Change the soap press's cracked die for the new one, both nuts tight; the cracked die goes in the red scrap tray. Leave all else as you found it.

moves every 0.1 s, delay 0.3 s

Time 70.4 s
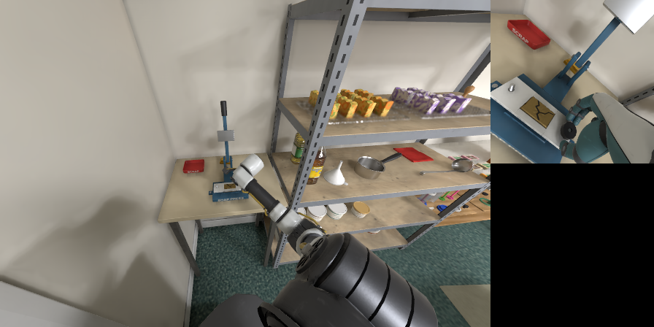C539 R498654399499600500489500599035t516522624i524572626m506572626r490541564l479538558e544627310 E456538

R499499498499555498500i500494499m500494499
R499498498499548499500t500501500i500494499m500494499
R500498498499532499500t500499500i500495500m500499500
R500498498499505499500t500505499i500499500m500498499
R500498497500478500500t501511498i499497499m499495498r500500498l501500498
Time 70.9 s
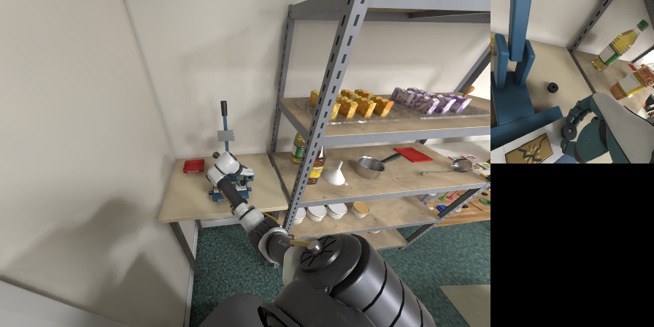C539 R498654399499600500577501564025t515525624i524566625m507566626r490541565l478539559e515625313 E456538

R500498497500458501500t501516496i499494498m499492497r500500497
R501498497500447500500t500512497m500493497r500500497l501500497
R501498498500443500500t499513496i499493497m500492497r500500497
R501498498500441500500r500500497l501500498
R500498499500441501500r500500497l500500498
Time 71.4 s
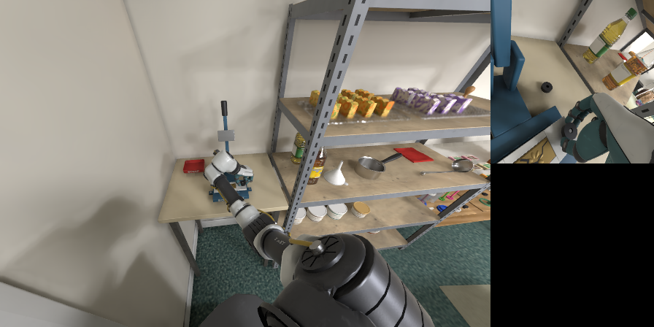C539 R498654399499600500576501565022t516528624i524564625m506565625r490541564l479539558e515625312 E456538

R500498499500441501500m500493497l500500498
R501498498500442501500t498513496r500501497l500500498
R501498498500443501500
R501497499500447501500r500501498l500501498
R500497499500452501500
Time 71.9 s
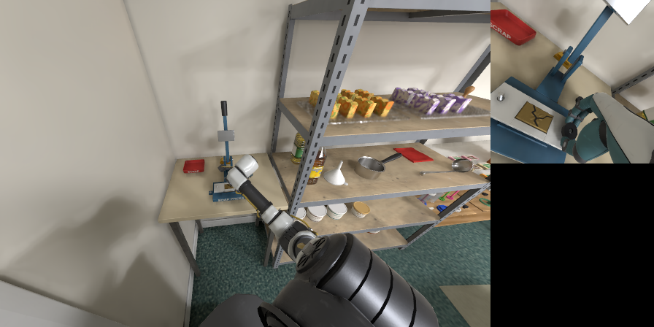C539 R498654399500600499486501599021t517528624i524563624m506564625r490540560l479539554e544627310 E456538

R500497499500453501500
R501498500500453501500t498512497r499501499l500501499
R501498500500453501500
R501498500500453501500
R501498500500452501500
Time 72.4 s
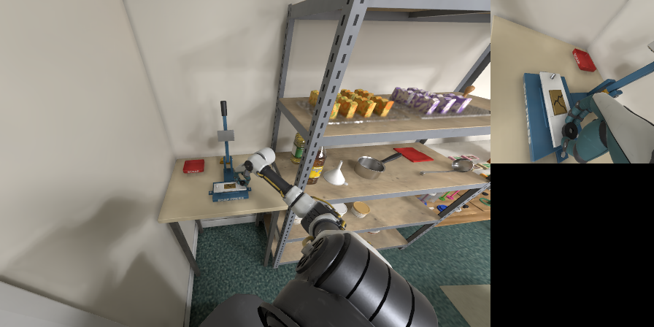C539 R497654398501600499414501552021t516528624i524564624m507565625r490542557l479540552e557614319 E456538

R500497500500458501500
R499497500500466501500t498510498i499495499m500494498l500501500
R499497499500486500500t499504499i500498499m500498499
R500497499500506500500t500499500i500501500m500501500l500499500
R501497500500527500500t499497500i500503500m500503500l500499500
